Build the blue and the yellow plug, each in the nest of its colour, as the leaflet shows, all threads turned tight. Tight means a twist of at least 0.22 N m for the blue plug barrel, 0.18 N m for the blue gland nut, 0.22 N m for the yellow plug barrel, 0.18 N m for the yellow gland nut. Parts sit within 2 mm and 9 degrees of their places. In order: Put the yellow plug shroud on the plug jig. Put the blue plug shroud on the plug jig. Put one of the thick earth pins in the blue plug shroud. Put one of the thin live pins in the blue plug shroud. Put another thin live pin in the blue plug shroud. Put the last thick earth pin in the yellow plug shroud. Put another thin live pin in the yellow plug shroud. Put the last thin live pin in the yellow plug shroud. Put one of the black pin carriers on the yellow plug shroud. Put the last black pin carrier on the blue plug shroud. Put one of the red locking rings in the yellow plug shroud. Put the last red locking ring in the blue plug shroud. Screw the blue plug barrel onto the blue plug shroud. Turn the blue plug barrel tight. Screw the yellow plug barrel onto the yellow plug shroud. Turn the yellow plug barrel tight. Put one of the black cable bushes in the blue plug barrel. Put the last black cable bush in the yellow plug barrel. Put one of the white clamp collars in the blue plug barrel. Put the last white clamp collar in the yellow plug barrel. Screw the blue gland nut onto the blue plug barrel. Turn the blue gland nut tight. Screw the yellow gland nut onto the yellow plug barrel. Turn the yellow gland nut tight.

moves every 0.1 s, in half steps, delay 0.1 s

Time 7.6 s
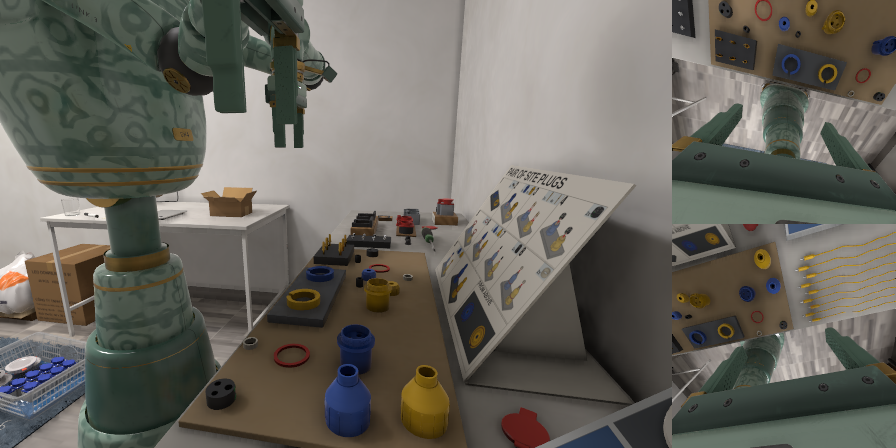C513 R487495328500600501482501402110e450470382 L477501429499600500482500402110e483449502

hold
R498498499
R496498495496500502500
R490498490492500507500
R485496482486498513500
R479492472478498518500
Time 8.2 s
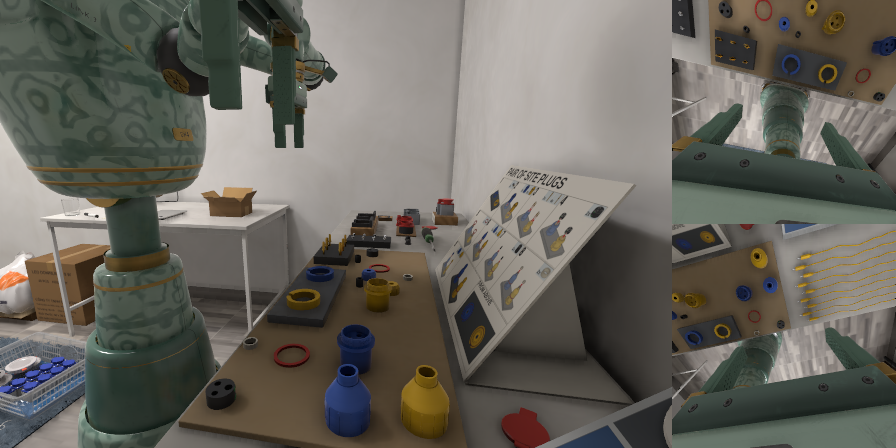C513 R486495327498600498482497402110e450470382 L477501429499600500482500402110e483449502

R474486465471498523500e494510494
R473478459465498526500e494510494
R471468454457496531500e491514492
R471456449451496534500e488518489
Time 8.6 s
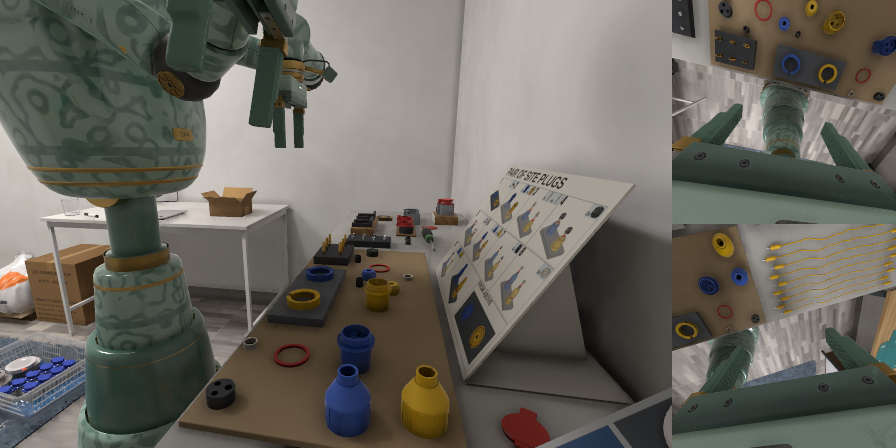C513 R481492320482596477486475404110e448472380 L477501429499600500482500402110e483449502

R473440446443494536500e486520488
R480424450434492539500e485524487
R491406456427488539500e481526485
R504392468421484542500e476528482
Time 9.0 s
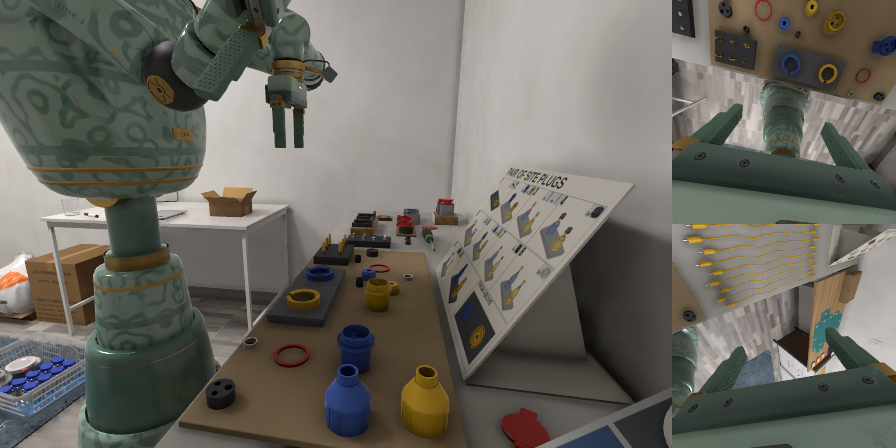C513 R475480308461570440502436423110e446477378 L477501429499600500482500402110e483449502

R521382484415480544500e472532480
R539378504412474546500e466536474
R556384527411468551500e460540468
R568396550410466557500e453542462
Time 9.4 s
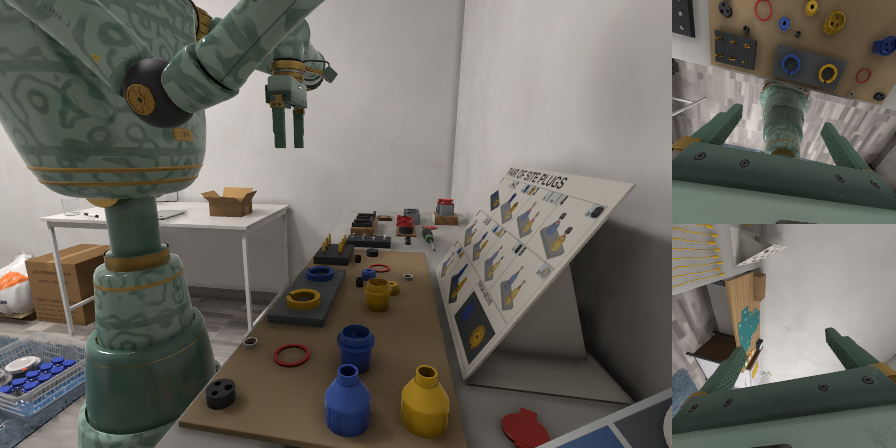C513 R480455304460508409535410476110e440483374 L477501429499600500482500402110e483449502

R578412574409466563500e444544452
R580436594409470568500e440542440
R578462609404474572500e433538427
R574490620398480573500e427530415
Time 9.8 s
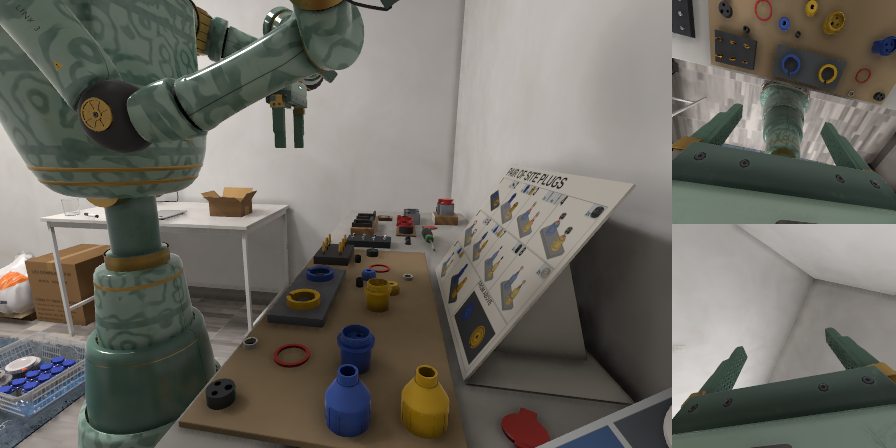C513 R496436319495438422569441543110e429492364 L477501429499600500482500402110e483449502

R569518622397486572500e430518405 L498498499
R564540614398490571500e438504403
R559554598406492564500e450488405
R560558576422494559500e469476413
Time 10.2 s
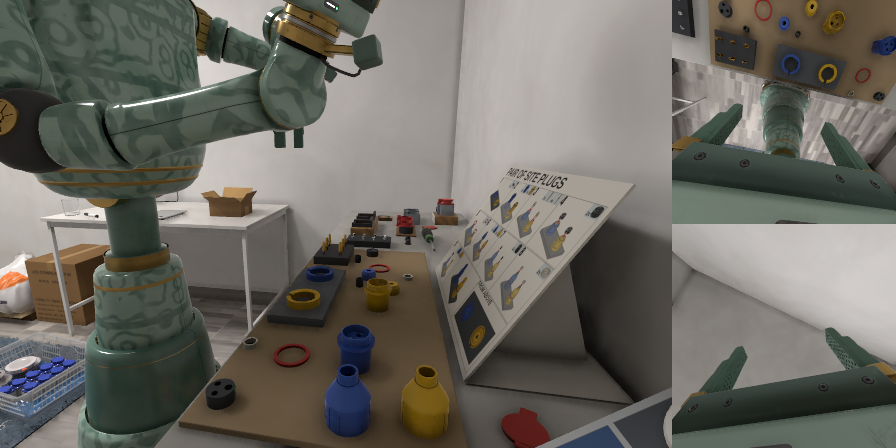C513 R511438345545412485572526565110e415496346 L477501429499600500482500402110e483449502

R560552552441496556500
R559540538456494553500
R557528533470492552500
R552522534478490552500
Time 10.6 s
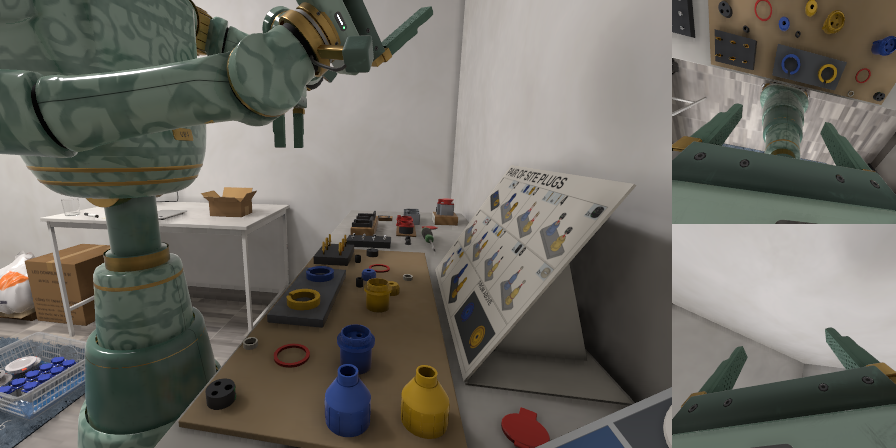C513 R525450358577440523546577544110e412491331 L477501429499600500482500402110e483449502

R542522540480488551500
R529528546479486553500e531458462
R515538550475484552500e529458468
R502550549469480551500e530458471
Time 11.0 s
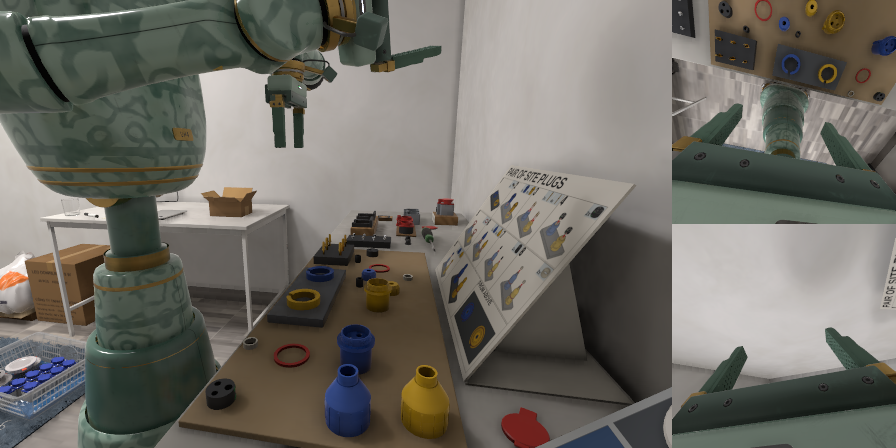C513 R534456367590478537510594532110e417483323 L477501429499600500482500402110e483449502

R490560545462478550500e530458476
R477570537455478546500e528458479
R466574527452476544500e527458481
R457576515448474542500e526460483
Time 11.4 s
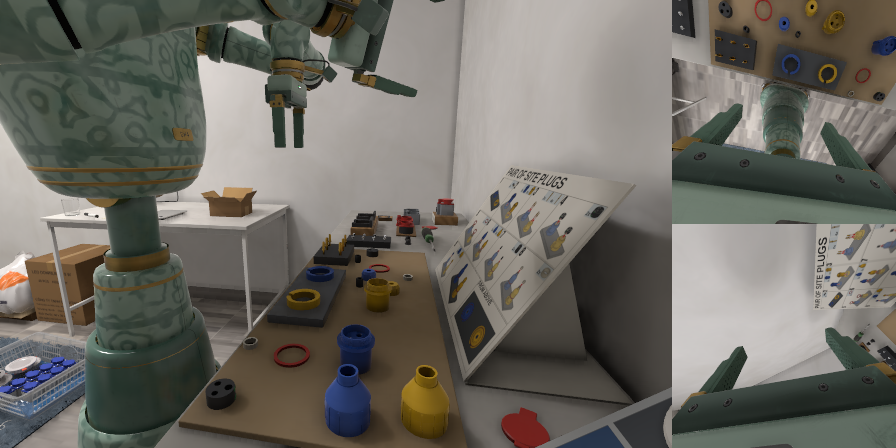C513 R533469377583522550472596505110e423475318 L477501429499600500481500402110e483448502

R450572504448470539500e527462485
R445564492448468535500e523462488
R444556482449468533500e522462490
R442548472453468531500e519464490
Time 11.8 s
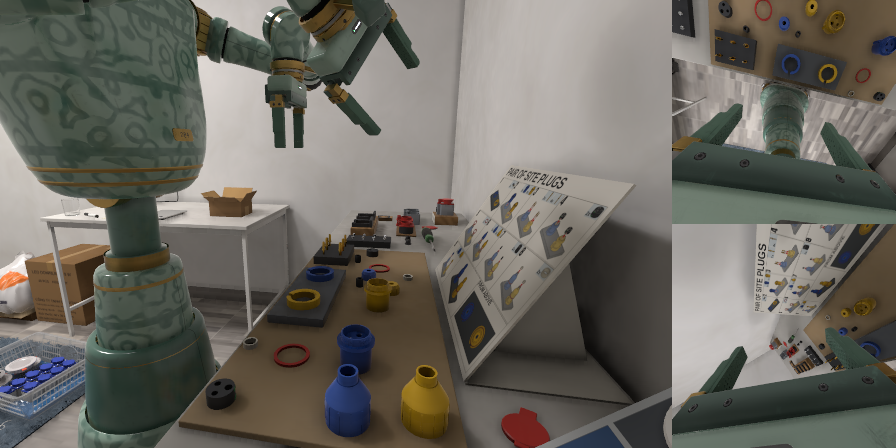C513 R522485378560563549450578462110e428467315 L477501429499600500481500402110e483449502

R442540465455466530500e517466491
R445528459457466526500e517468494
R449520457461468524500
R451514456465470521500
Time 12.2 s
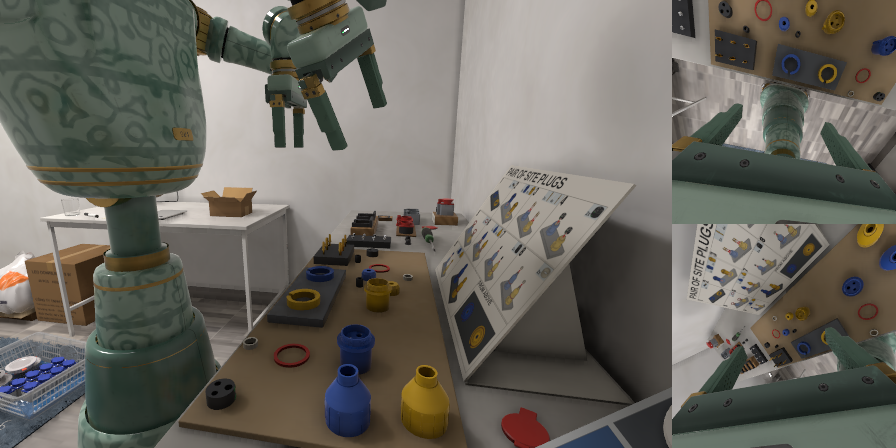C513 R510494371534587535451548427110e432459313 L477501429499600500482500402110e483448502

R457506455468472521500
R463502456471474518500
R468498459474476517500e510482499
R474496465479478516500e507486499
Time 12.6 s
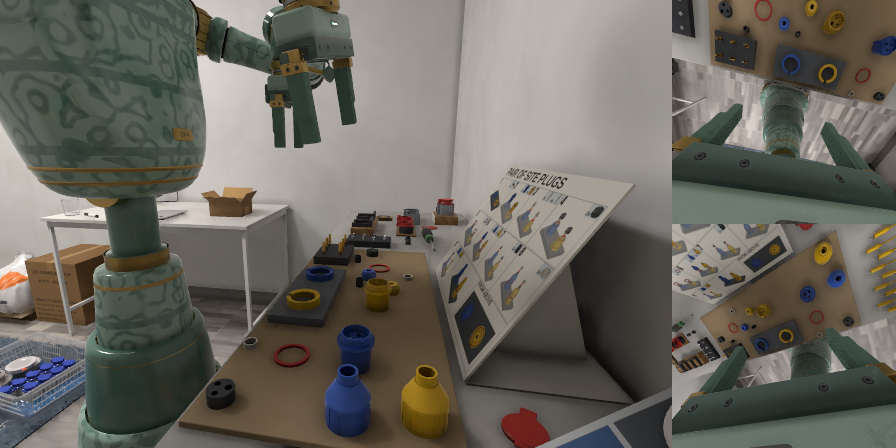C513 R500496361515597517463521409110e434453311 L477501429499600500482500402110e483449502

R478496469483480513500e507486499
R484494472485484510500e505486499
R487496479489488507500e503490499
R489496482490490506500e503492499
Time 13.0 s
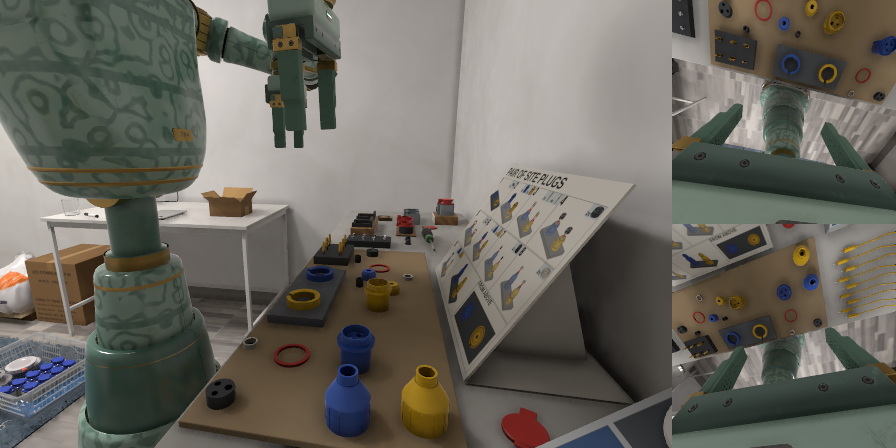C513 R496496354503600505476506403110e435450310 L477501429499600500482500402110e483449502

R493496489493494505500
R496498495
R498498499
hold
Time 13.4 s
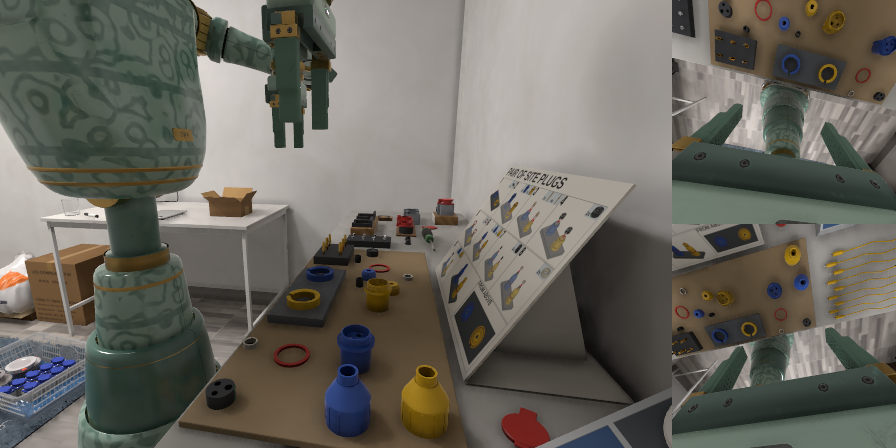C513 R494495352500600500481500402110e435449310 L477501429499600500482500402110e483449502

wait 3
R500498500 L499498502
Re501504498 Le503500499
Re504508498 Le505504499
R499498502e505510496 L498498499e508506498
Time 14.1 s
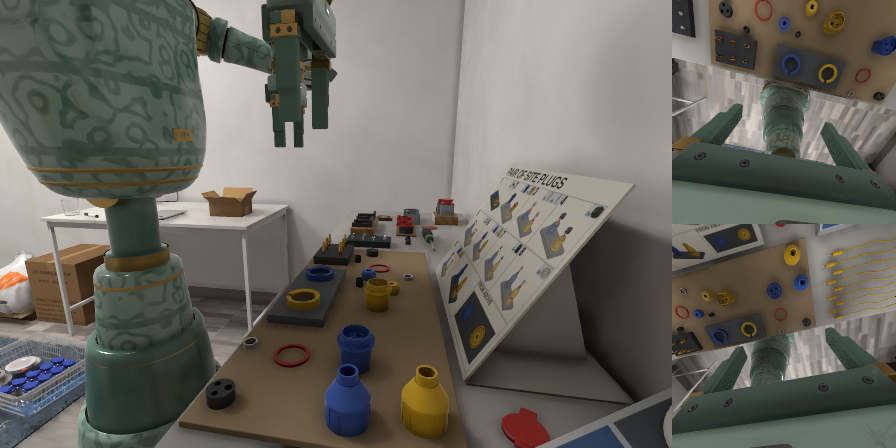C513 R494495352500600500481500402110e435449310 L477501429499600500482500402110e483449502

Re506510494 Le510506499
Re506512494 Le513506498
Re507514492 Le513508498
Re508514493 Le513508498
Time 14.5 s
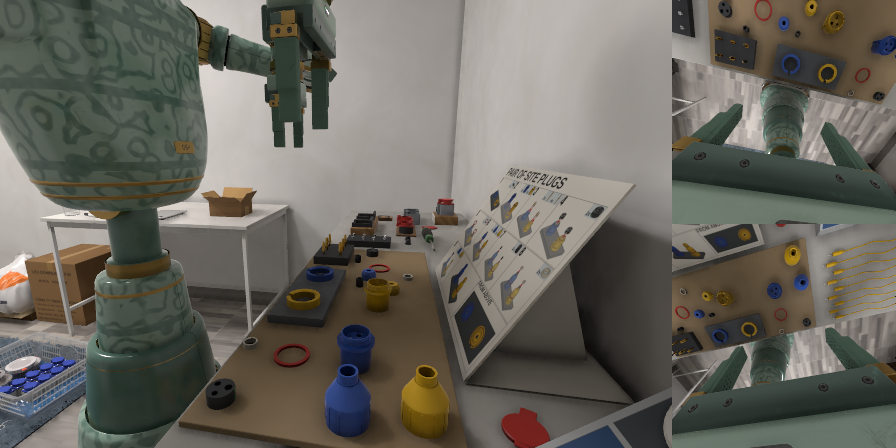C513 R494495352500600500481500402110e437452309 L477501429499600500481500402110e485450502

Re508514493 Le513508498
Re507512495 Le510506499
Re507512495 Le508506498
Re505510496 Le508506498
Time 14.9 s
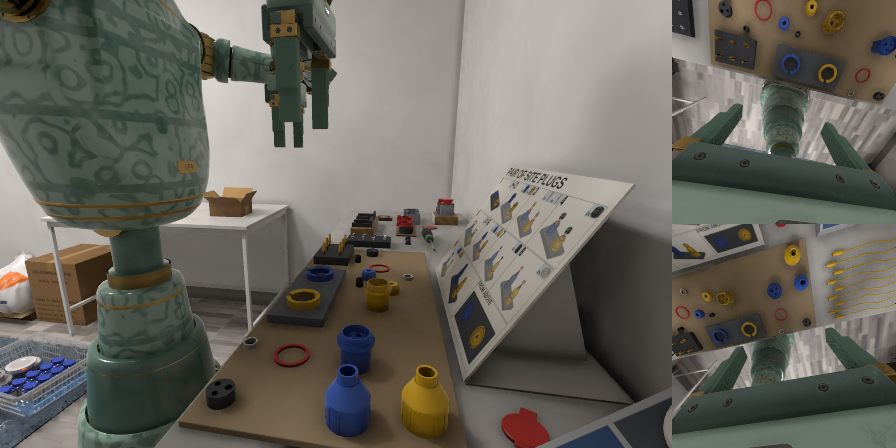C513 R494495352500600500481500402110e438455308 L477501429499600500482500402110e487452501

Re505510496 Le507506499
R500500500e504508498 L500500500e505506499
R500502500 L498502499e504504500
hold
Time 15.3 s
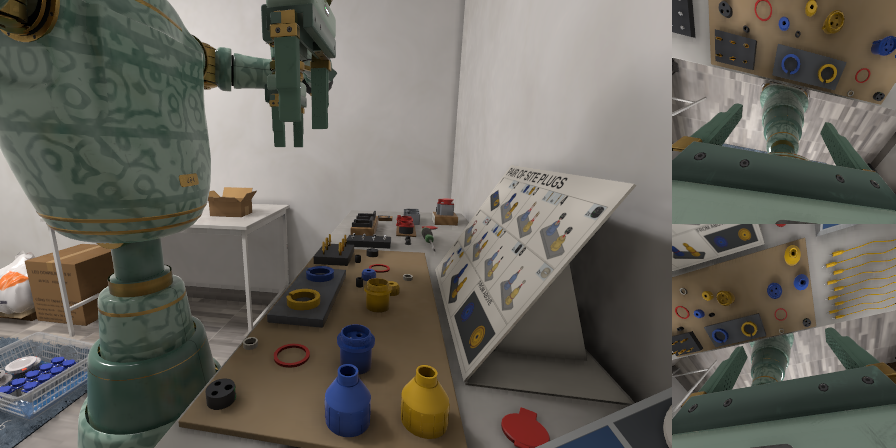C513 R494495352500600500481500402110e439457307 L477501429499600500482500402110e489453501

hold
hold
hold
hold
R500506500e498494496 L500506500e502490501
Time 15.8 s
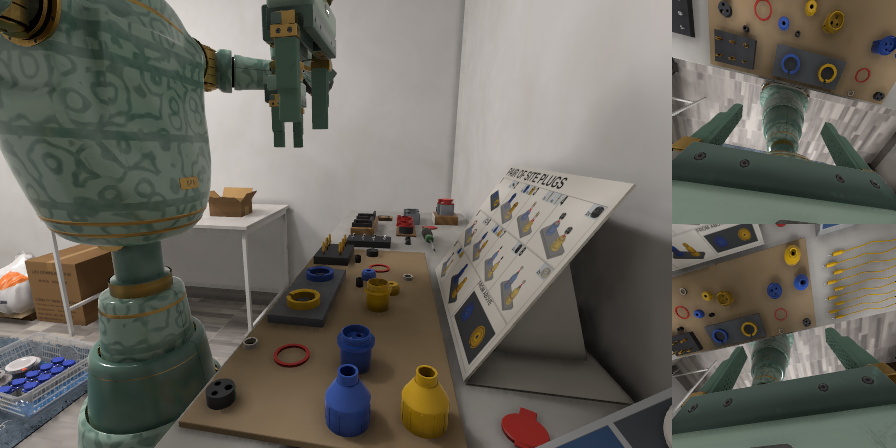C513 R494495352500600500481500402110e440457307 L477501429499600500482500402110e489453501

R498516499e498490492 L500516500e502478504
R498528499e499498490 L500528500e505480503
R500540500e500512491 L500538500e506492501
R502550501e502522492 L500548500e506504501
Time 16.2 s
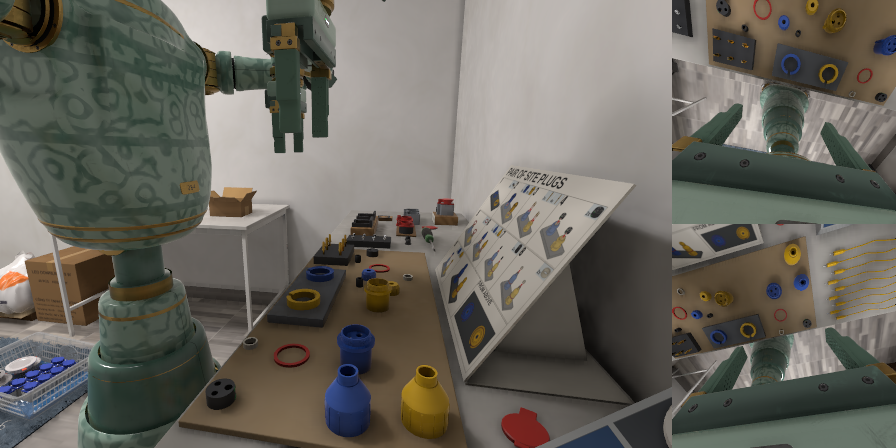C513 R494499352500600500481500402110e439456306 L477505429499600500482500402110e490450501

R500554500e502528492 L500554500499500502500e505512499
R497548501e504530493 L499548502e506516497
R499540502e504530493 L498540499e506520497
R500540500e506530494 L498538499e507522495
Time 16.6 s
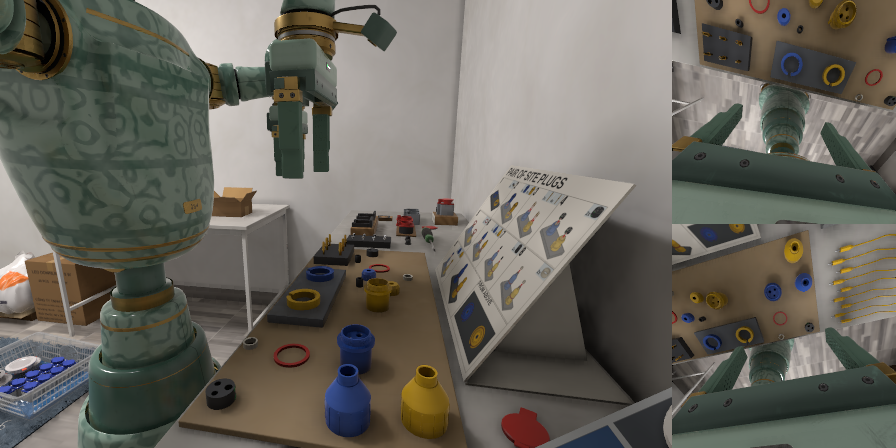C513 R494510352500600500481500402110e440462304 L478516429499600500482500402110e491452501

R500540500e506532494 L500540500e507522495
R498542499e506534494 L500540500e507522495
R500540500e506532494 L499540502e507522495
R499538502e506532494 L498538499e507522495
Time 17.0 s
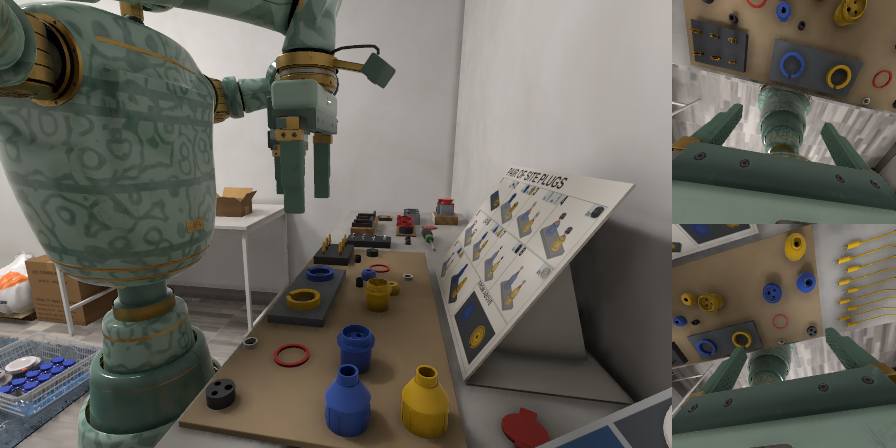C513 R494519352500600500481500402110e441469303 L478525429499600500482500402110e493457500

R499536502e506530494 L500538500e508520493
R498540499e506532494 L498540499e508520493
R498536499e506530494 L497536501e507520495
R500532500e506526494 L499532502e506516494
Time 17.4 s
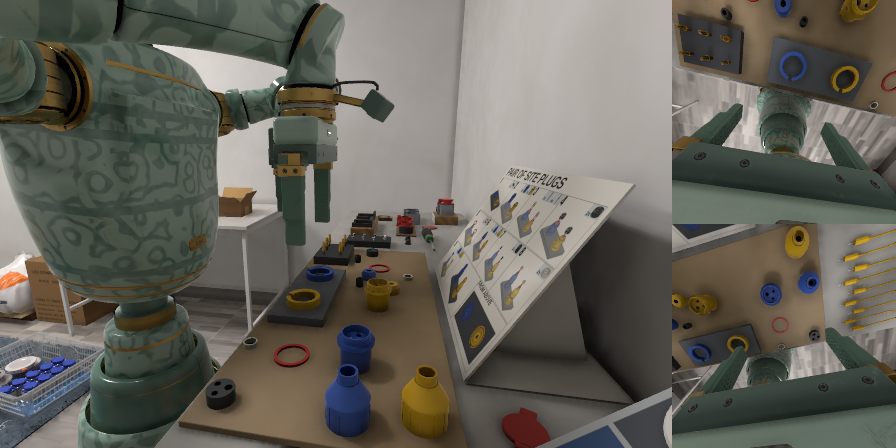C513 R494528352500600500481500402110e442476301 L477534429499600500482500402110e495462498

R497532501e506526494 L497532501e507512492
R497524501e504522493 L497526501e504504493
R497512501e503510495 L498514499e499492493
Re501500498 Le498488496
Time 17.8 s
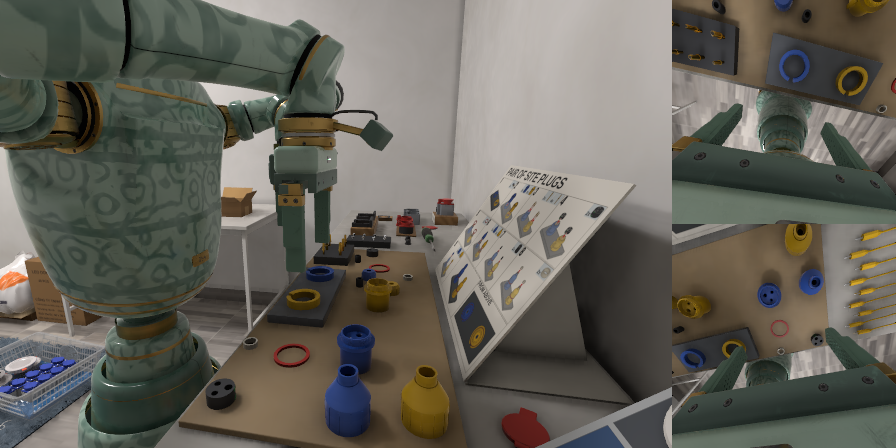C513 R494534352500600500481500402110e443481300 L477540429499600500482500402110e496464497

L497498501
hold
hold
hold
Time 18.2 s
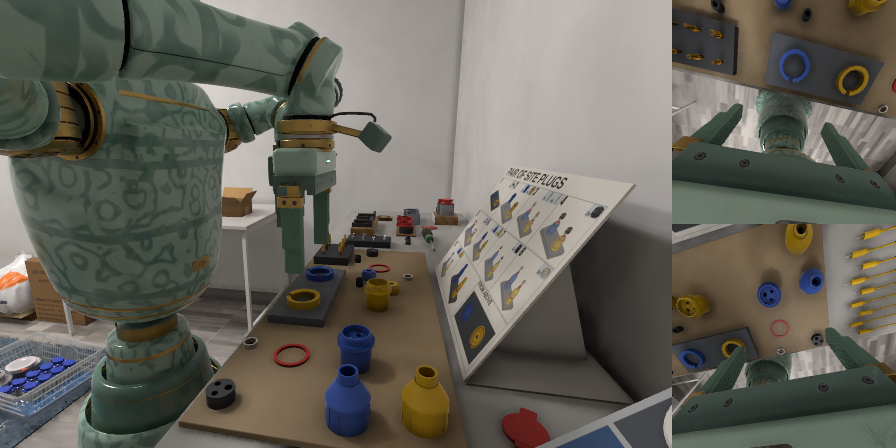C513 R494534352500600500481500402110e443481300 L477540429499600500481500402110e496463496

R505510499500518500494 L512500491499508497497
R514522496503540499480 L528500479499518497489
R528538491503572499500 L551504460501532498500
R539552488500600500485 L571512444500544500491
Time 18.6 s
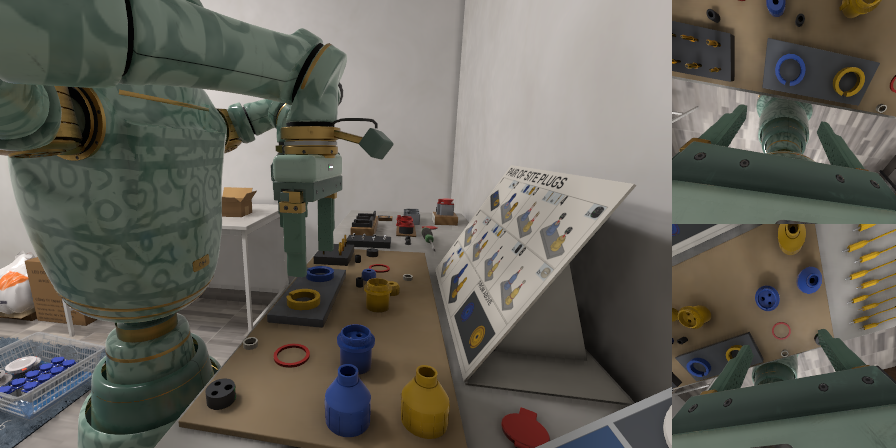C513 R496537351500600501467500405090e444482300 L480541427500600500475500403099e496464495

R545558486500612500500 L583526435500552500500
R542556487500610500495 L590538431501558498491
R532544488500586500500 L592546428499558497500
R520530493501554498500 L592550428498558499492
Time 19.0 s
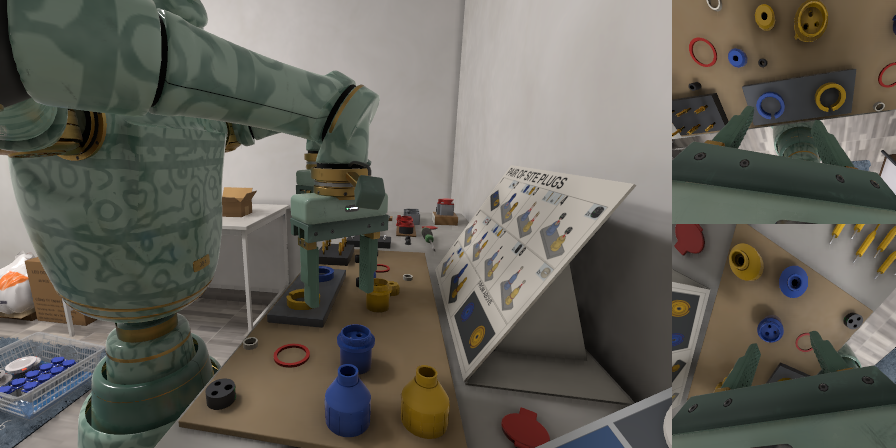C513 R505549348499600501410500456070e448484303 L497546414499600501442500419081e500474484

R511514497499526497500 L588550430498556499500
R502504501500508500500 L579548439499550497497
L558536455499538497500
L537524471499524497500
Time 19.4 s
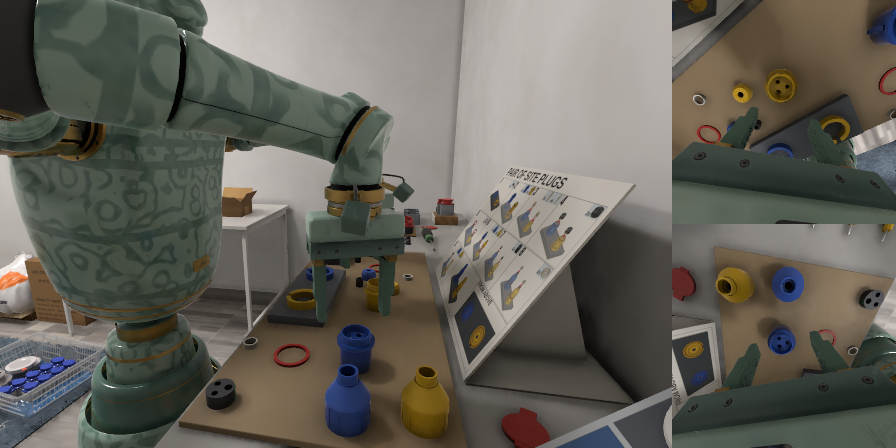C513 R508553347500600501402500481070e450485304 L516556399499600501414499449070e500490469

L517510487498512496500
L505502496
hold
hold
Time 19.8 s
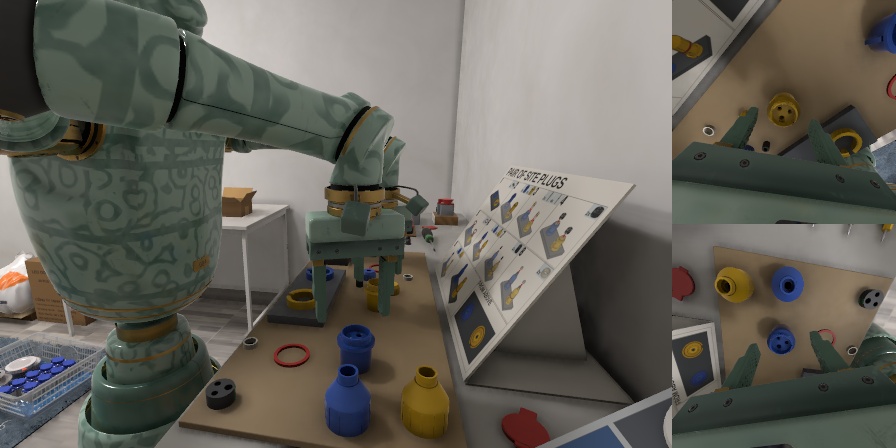C513 R508553348500600501402500480070e450485304 L521559395500600500409500459070e499494464

L500526500500500500500
L500550500
L500542500
L500518500
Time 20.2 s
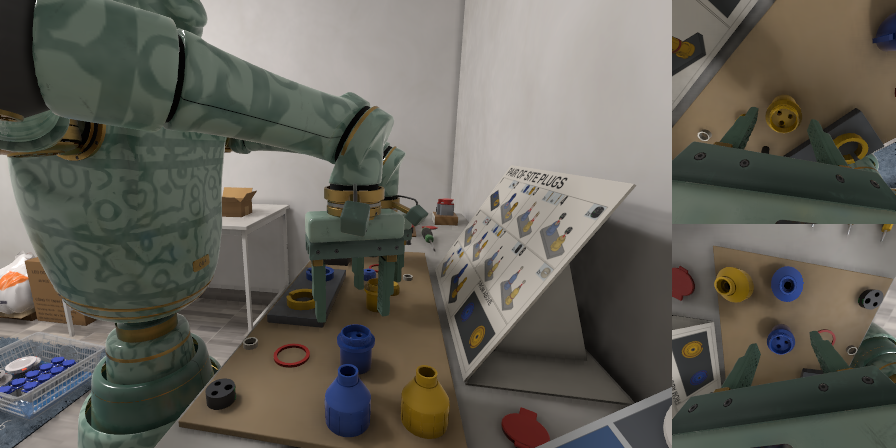C513 R507553348500600501402500480070e450485304 L521565395500600500409500459070e498497463

L499506502
L499502502500500500460
L500500500500500500460
L500498500500500500460
